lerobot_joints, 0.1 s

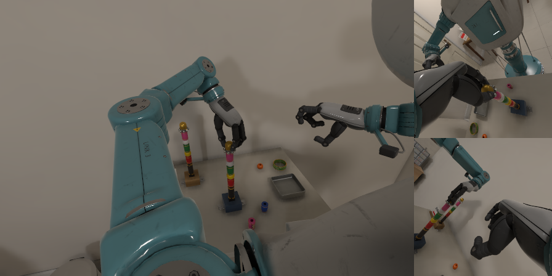R joints 91 60 -90 133 19 -30 68, 486 -78 312, 44 43 -79, 55 56 62, 30, tips 16 16 107, 16 78 107, 6 44 74. L joints 102 21 -89 54 129 -101 -100, 524 131 279, -1 -1 -100, 74 67 -2, 14, tips 23 -33 124, 24 -65 126, 6 -59 125. Torso joints 280. Base. Camera 23 213 635, 84 -3 -55, -9 -99 -9
{"right_j1.pos": 91.3, "right_j2.pos": 60.4, "right_j3.pos": -90.5, "right_j4.pos": 133.3, "right_j5.pos": 18.6, "right_j6.pos": -30.3, "right_j7.pos": 68.1, "right_grip.pos": 31, "right_thumb_x.pos": 15.7, "right_thumb_y.pos": 15.9, "right_thumb_z.pos": 106.9, "right_index_x.pos": 15.9, "right_index_y.pos": 78.0, "right_index_z.pos": 107.3, "right_middle_x.pos": 6.1, "right_middle_y.pos": 43.5, "right_middle_z.pos": 74.2, "left_j1.pos": 101.8, "left_j2.pos": 21.0, "left_j3.pos": -89.4, "left_j4.pos": 54.2, "left_j5.pos": 128.9, "left_j6.pos": -101.2, "left_j7.pos": -99.6, "left_grip.pos": 14, "left_thumb_x.pos": 22.9, "left_thumb_y.pos": -32.9, "left_thumb_z.pos": 123.9, "left_index_x.pos": 24.4, "left_index_y.pos": -64.7, "left_index_z.pos": 126.0, "left_middle_x.pos": 5.9, "left_middle_y.pos": -58.6, "left_middle_z.pos": 124.8, "t1.pos": 280.4, "forward.pos": 0.0, "left.pos": 0.0, "turn_left.pos": 0.0}

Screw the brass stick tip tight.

{"right_j1.pos": 91.3, "right_j2.pos": 60.4, "right_j3.pos": -90.5, "right_j4.pos": 133.4, "right_j5.pos": 18.6, "right_j6.pos": -30.3, "right_j7.pos": 68.1, "right_grip.pos": 32, "right_thumb_x.pos": 15.6, "right_thumb_y.pos": 15.7, "right_thumb_z.pos": 106.8, "right_index_x.pos": 16.1, "right_index_y.pos": 77.7, "right_index_z.pos": 107.4, "right_middle_x.pos": 6.1, "right_middle_y.pos": 43.6, "right_middle_z.pos": 74.0, "left_j1.pos": 102.0, "left_j2.pos": 18.9, "left_j3.pos": -89.5, "left_j4.pos": 51.7, "left_j5.pos": 128.0, "left_j6.pos": -104.3, "left_j7.pos": -103.1, "left_grip.pos": 0, "left_thumb_x.pos": 15.8, "left_thumb_y.pos": -61.3, "left_thumb_z.pos": 112.2, "left_index_x.pos": 21.6, "left_index_y.pos": -46.0, "left_index_z.pos": 119.6, "left_middle_x.pos": 5.8, "left_middle_y.pos": -49.6, "left_middle_z.pos": 119.8, "t1.pos": 280.4, "forward.pos": 0.0, "left.pos": 0.0, "turn_left.pos": 0.0}
